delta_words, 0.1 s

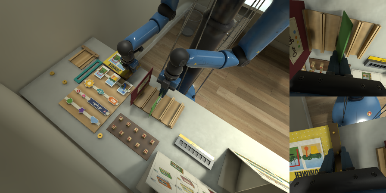R -18 753 574, 15 97 20, 79 0 -61, 21. L 142 663 359, -14 96 -23, 84 -1 -55, 6. Base. Camera 788, 7 89 46, 100 -8 0

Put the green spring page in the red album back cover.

R down 3 close 21 L right 0 tipaway 0 close 6 B500500500
